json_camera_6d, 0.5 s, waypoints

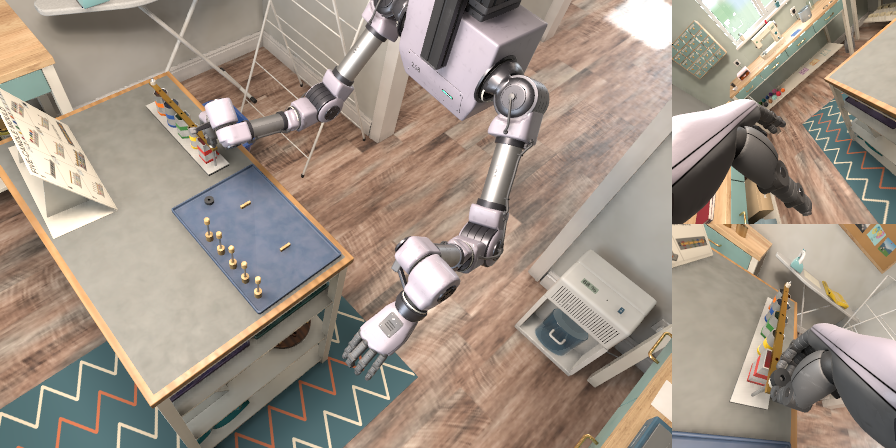R -387 -262 1555, -9 57 81, -44 -75 48, 22, tips 15 28 124, 22 66 125, 5 65 125, -12 43 56, -28 40 50. L 74 252 1055, -9 57 82, 80 -44 40, 96, tips 15 12 123, 26 -105 124, 5 -106 125, -16 -106 122, -40 -102 103. Base. Camera 1292, 9 -57 -82
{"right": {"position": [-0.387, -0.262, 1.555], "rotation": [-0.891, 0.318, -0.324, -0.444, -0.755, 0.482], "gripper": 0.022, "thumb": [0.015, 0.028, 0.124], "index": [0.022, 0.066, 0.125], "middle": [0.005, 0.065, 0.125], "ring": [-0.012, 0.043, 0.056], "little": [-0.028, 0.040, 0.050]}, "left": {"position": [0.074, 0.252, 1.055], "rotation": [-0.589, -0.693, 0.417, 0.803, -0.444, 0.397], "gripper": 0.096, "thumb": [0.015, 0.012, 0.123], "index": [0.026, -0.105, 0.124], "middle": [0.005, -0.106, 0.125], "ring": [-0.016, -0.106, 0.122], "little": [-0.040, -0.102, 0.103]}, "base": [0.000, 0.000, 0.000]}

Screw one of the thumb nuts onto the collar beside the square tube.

{"right": {"position": [-0.387, -0.262, 1.554], "rotation": [-0.990, 0.047, -0.134, -0.115, -0.821, 0.560], "gripper": 0.026, "thumb": [0.015, 0.027, 0.124], "index": [0.022, 0.068, 0.125], "middle": [0.005, 0.067, 0.125], "ring": [-0.012, 0.043, 0.056], "little": [-0.028, 0.040, 0.050]}, "left": {"position": [0.074, 0.252, 1.055], "rotation": [-0.589, -0.693, 0.416, 0.803, -0.444, 0.396], "gripper": 0.096, "thumb": [0.015, 0.012, 0.123], "index": [0.026, -0.105, 0.124], "middle": [0.005, -0.106, 0.125], "ring": [-0.016, -0.106, 0.122], "little": [-0.040, -0.102, 0.103]}, "base": [0.000, 0.000, 0.000]}
